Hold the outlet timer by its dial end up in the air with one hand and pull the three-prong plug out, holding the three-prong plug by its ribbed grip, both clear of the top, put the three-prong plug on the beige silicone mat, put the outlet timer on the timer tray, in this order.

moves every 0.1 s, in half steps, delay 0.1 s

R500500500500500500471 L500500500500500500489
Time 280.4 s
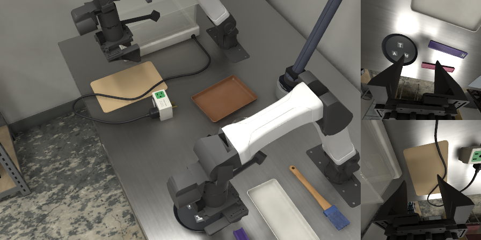C551 R452730502503600500543499410075 L517732369502600502543501410075

R505502483 L508496511496512501500
R513506455498504502500 L522488526490530500500
R522512426498506502500 L534480540486546501500
R528516403496506503500 L540474549482558502500
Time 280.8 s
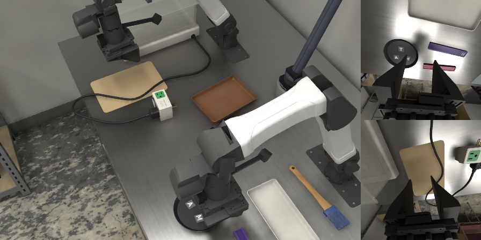C551 R455731494501600499541499409046 L521730373502600496527496404064

R532518392496508503500 L545474552480562502500
R531518390497508505500 L547474552478564502500
R531518390495508505500 L547476552478564500500
R531518390495508505500 L547476554478564500500
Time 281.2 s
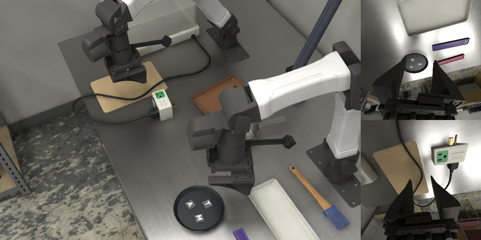C551 R461734473499600497537497407046 L529725384496598483484482403064

R529516398497508505500 L545478550480558500500
R527514409496506503500 L542478545482552502500
R518510437 L529484531488538500500
R508506470 L517492515
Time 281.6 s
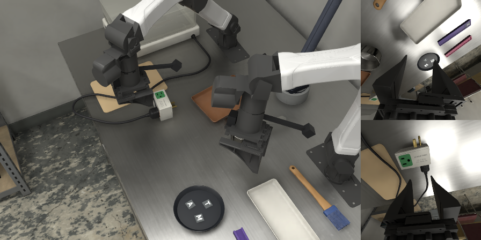C551 R466737456496600494533495406046 L536721393487596475452472417064

L507498503496506499500
L506498499
R500504502502502500500 L504498499
R505518505504502497500
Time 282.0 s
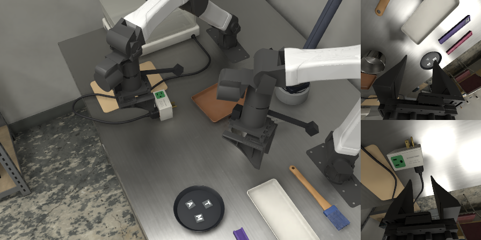C551 R466737454496600493533495406046 L537721394487596474450471419064

R511542512504502491500
R514560511504502491500
R509560506
R502552502
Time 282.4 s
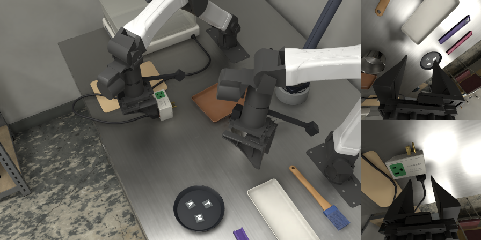C551 R468746456500600496532496405046 L537721394487596474450471419064

R500540500500500498500
R500526500
hold
hold
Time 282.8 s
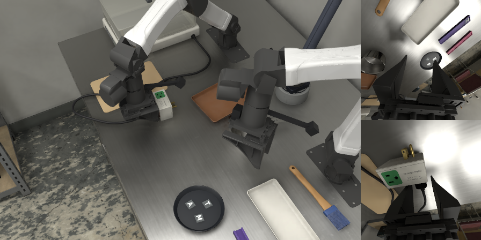C551 R468751456500600495532496405046 L537721394487596474450471419064

R500508502500500498460
R500508502500500498460
R500508502502500500460
hold
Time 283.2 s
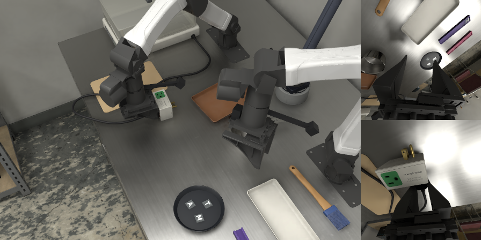C551 R468752456500600496532496405024 L537721394487596474450471419064

R498504500
R498504500
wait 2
R504480499498506500500 L502492522493520504500
R505454497496512503500 L503486544483540507500
R513422491492522510500 L501480565475556507500
R518398486485532515500 L496480572471560508500
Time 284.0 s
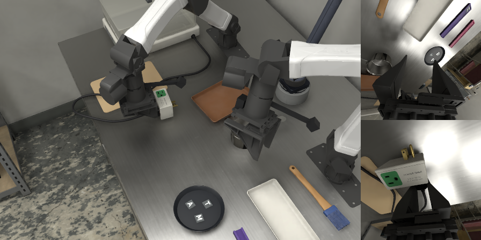C551 R469746455499600495525495403024 L537719401477592469434462435064

R529390480478544521500 L487480580467562507500
R538404478476554523500 L480480584462560503500
R545418481476560525500 L468480588457558500500
R543424481476562525500 L459480594455556501500
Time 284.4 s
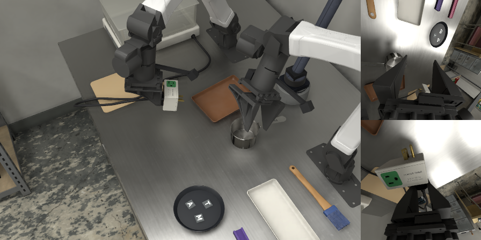C551 R476729451480597484492482402024 L533715418460583461417449478064

R541422480474562525500 L453482593455552501500
R537420480473560526500 L449486592455548499500
R533422481473554526500 L444488589453544497500
R529430484476548523500 L440490589453542497500
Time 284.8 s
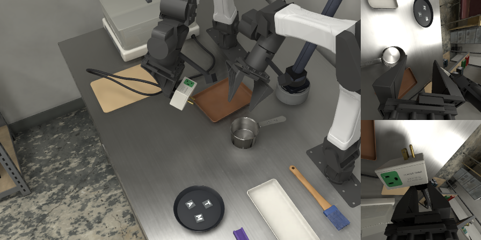C551 R484716447457589483459465416024 L522712436446570453416450522064

R518452490484530513500 L436492588453538497500
L435492584455534499500
R499478496493504504500 L441494573459528498500
L454498558467522498500
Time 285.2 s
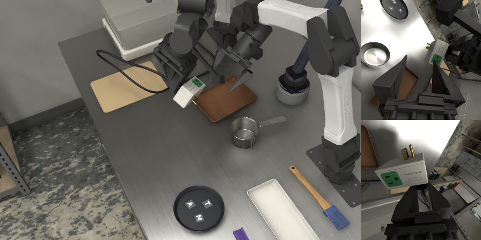C551 R486712447451586486451459423024 L510710452435556448425462554064

L472500536479514498500
hold
hold
hold
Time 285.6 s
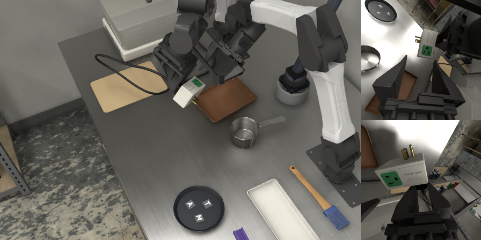C551 R486712447451586486451459423024 L507710456432552448428468562064

hold
hold
hold
hold
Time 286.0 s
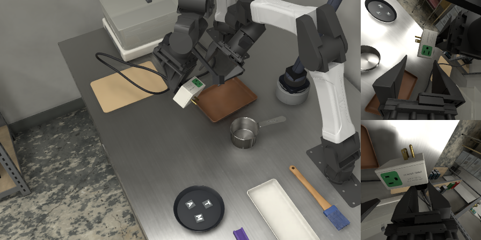C551 R486712447451586486451459423024 L507710456432552448428468562064

hold
L474506503497504496500
L451514502498506492500
L447524490
L453528479
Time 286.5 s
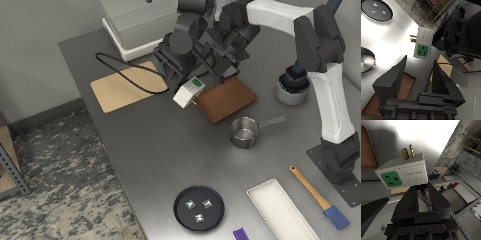C551 R486712447451586486451459423024 L500712456433554449429470563064

L464528474500500498500
L473520479
L486508489
hold
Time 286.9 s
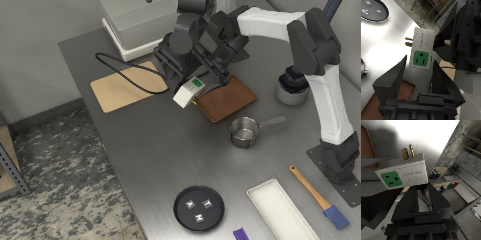C551 R486712447451586486451459423024 L494717452433554449428472564064

hold
L500496498502500500460
L500496498502500500460
L500494498502500500460
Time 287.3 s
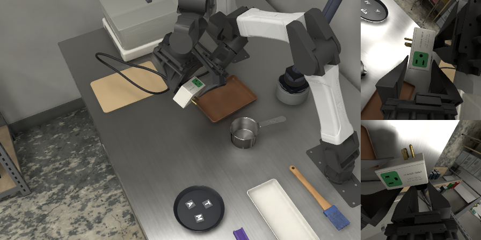C551 R486712447451586486451459423024 L494718452434554449428472564044

L500492498500500502490
L500494498500500502490
L497494496500500502490
hold
L500494498
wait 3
R452464536504516522500 L518514470498490490500
R407448578516528540500 L537532442494482479500
R376432614525538556500 L555544420492472471500
R346416651536548570500 L572556400488464462500
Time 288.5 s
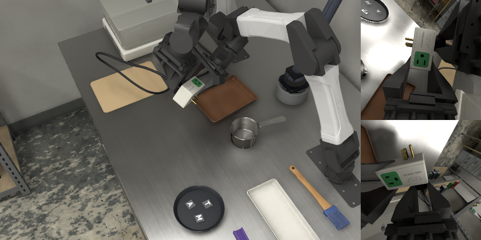C551 R485712448450586488450460423024 L495718451434555448427472563043

R327400675543554581500 L587562385485458456500
R315388696549558590500 L597566373484454452500
R310382705551560592500 L601566370486452452500
R311382707550562590500 L601566370486450452500
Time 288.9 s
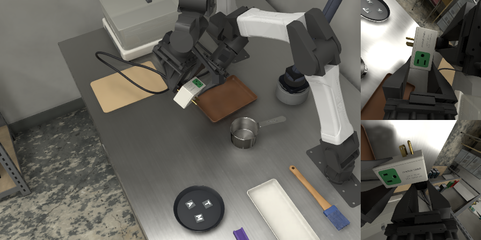C551 R474707458436577501448457426024 L499722445443560443420477556043

R390410642
hold
R497482517513500514500 L518490490498496498500
L513492493
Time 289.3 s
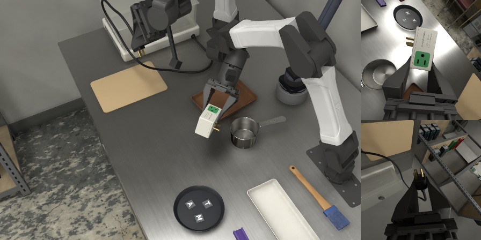C551 R460697474422559521446453430024 L507728434460563434411491544043

hold
hold
L503488495
hold
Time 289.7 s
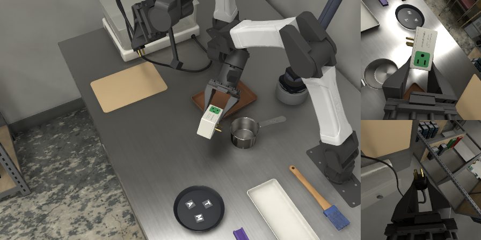C551 R460697474421558521446453430024 L507728434461564433410491544043

hold
hold
hold
hold
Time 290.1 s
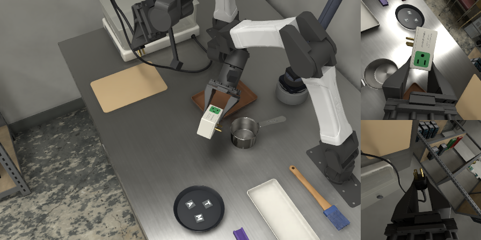C551 R460697474421558521446453430024 L508728434461564433411491544043

hold
hold
hold
R489524518509486486500 L509492513499504496500
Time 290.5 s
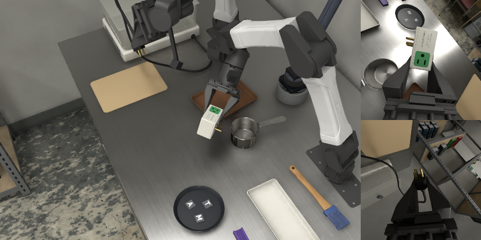C551 R460697474421558521446453430024 L508728434461564433411491544043

R479554527514470469500 L516496531501508494500
R469578531514456456500 L521498553505514493500
R467586529513450451500 L525504564506518491500
R467590529512448449500 L527506572508520488500
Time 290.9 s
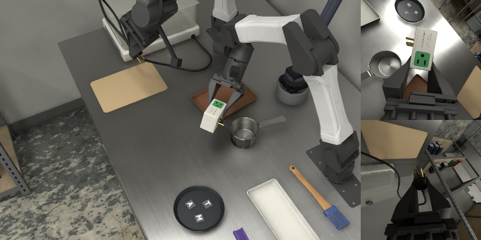C551 R455712479437577508458475413024 L512729444460569440414494550043

R467590527512448447500 L527508574507520486500
R467596529511448445500 L528506578507520486500
R467596529511448445500 L528506578507520486500
R467596531513448444500 L527506576508520488500
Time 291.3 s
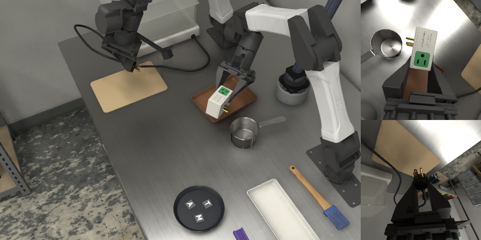C551 R449731484469595497487493401024 L518732459460577451420498560043

R467594531512450447500 L527510574508520488500
R471590528510462459500 L527516572508520488500
R482582522507474472500 L521522565508518490500
R491564514505486485500 L512530542505512493500
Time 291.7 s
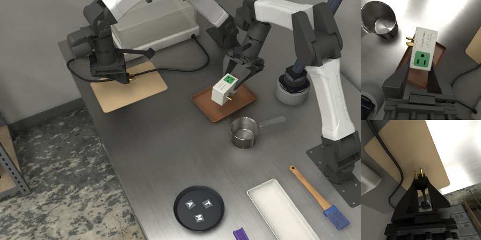C551 R443749488497600499514499401024 L523736473462584461428500570043

R497544507 L504532520
R498522502 L499520504
R498510502
hold
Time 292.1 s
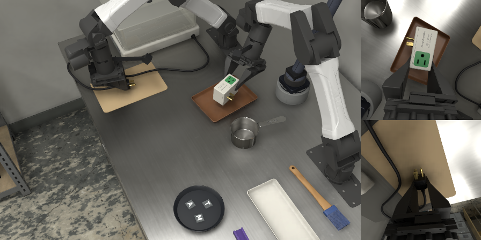C551 R443754489500600500516500401024 L523741476463585463429500571043

hold
R498506502500500498520
hold
R498504500
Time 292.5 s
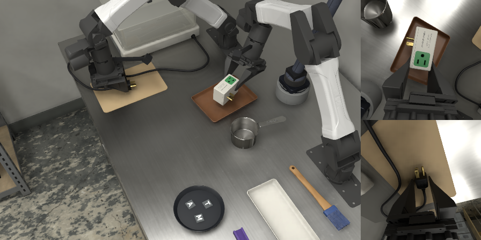C551 R443754489501600500516500401044 L524741476463585463429500571043

hold
R498500502500500500512
R498480502
R500456500
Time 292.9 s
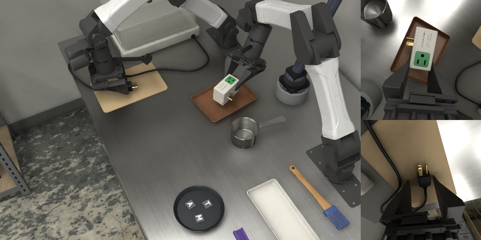C551 R443753490501600501516501401056 L524741476463585463429500571043

R507428505498500502500
R514410511497500505500
R518410511495500507500
R516428511
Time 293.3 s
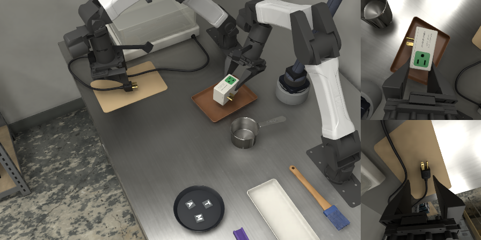C551 R446739491499600499516500401056 L524741476463585463429500571043

R510458508
hold
R500492502498500502500
hold
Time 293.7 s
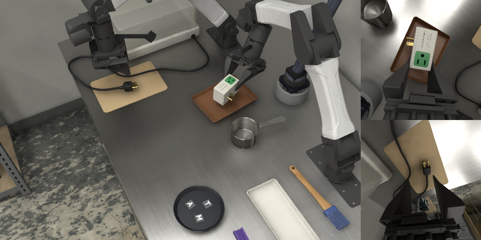C551 R447734492498600499516499401056 L524741476463585463429500571043

hold
L496512499
L492528502
L495534503
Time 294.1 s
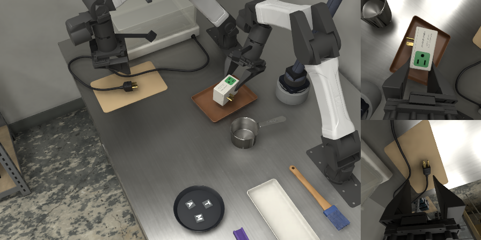C551 R447734492498600499516499401056 L523744476463585463429500571043

L492528502
L494514499
L495504497
hold
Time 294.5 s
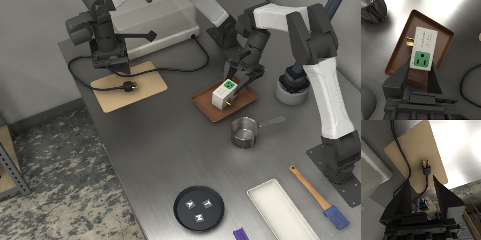C551 R447734492498600499516499401056 L523747477462585463430500571043

hold
L498502498500500500525
L498502500500500500527
L498502500
hold
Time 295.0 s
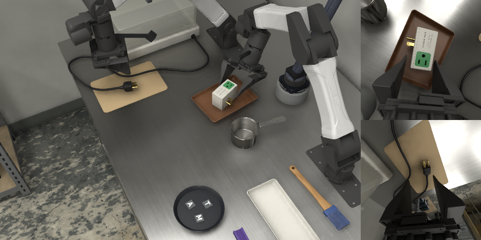C551 R447734492498600499516499401056 L523747477463585463430500571070

hold
L498498500
L503482504
L505462507
L509436513504500501500
L513416516511500504500
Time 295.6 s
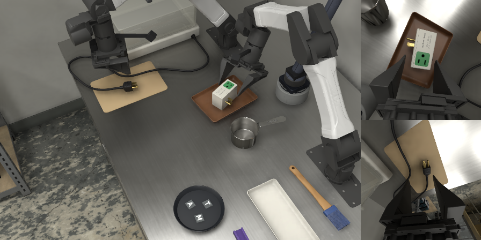C551 R447734492498600499516499401056 L523743477463585462430501571070

L516404519524500509500
L514404520533500514500
L511416516533500514500
L511436512529500511500
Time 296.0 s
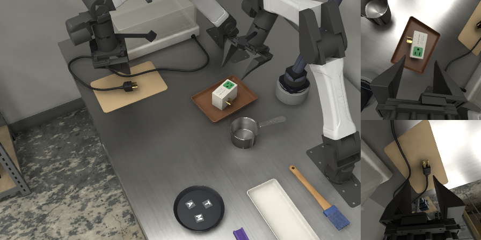C551 R447734492498600499516499401056 L525726481457587477430484570070

L509464504
L506484501507500503500
hold
L502496502
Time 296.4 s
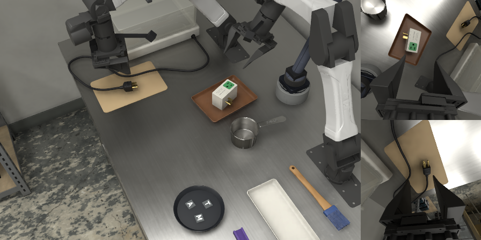C551 R447734492498600499516499401056 L526720482453587484431475568070

hold
hold
hold
hold
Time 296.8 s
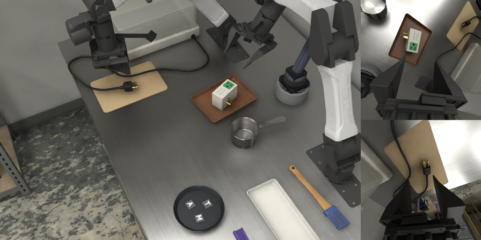C551 R447734492498600499516499401056 L526720482453587484431476568070

hold
hold
hold
hold
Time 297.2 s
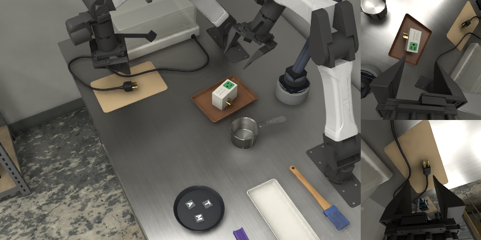C551 R447734492498600499516499401056 L526720482453587484431476568070

done
